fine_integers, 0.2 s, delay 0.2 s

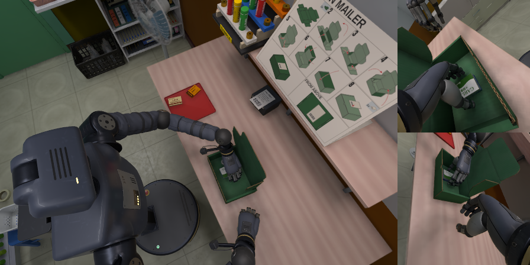R 470 -210 968, 18 -2 -98, 47 88 7, 29, tips 14 25 125, 21 69 125, 4 69 126, -13 70 122, -27 73 109. L 491 25 878, 0 0 -100, -5 100 0, 78, tips 15 0 125, 21 -93 126, 4 -93 125, -13 -94 122, -28 -94 107. Base. Camera 353 -186 1926, 6 40 -91, 95 -31 -7
47040,-21027,96834,7237,28687,372,2918,1448,2485,12456,2096,6914,12525,364,6891,12558,-1254,6988,12171,-2701,7251,10944,49053,2540,87773,762,-31399,35,7830,1472,21,12472,2071,-9297,12574,374,-9321,12541,-1299,-9419,12165,-2757,-9404,10720,0,0,0

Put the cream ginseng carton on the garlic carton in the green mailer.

47032,-21017,96835,7231,28708,366,2968,1462,2463,12459,2093,6963,12538,366,6910,12564,-1259,7022,12174,-2707,7231,10944,49066,2502,89001,762,-31402,35,7789,1480,12,12475,2066,-9319,12571,379,-9344,12541,-1295,-9442,12163,-2765,-9511,10790,-6,-1,-1
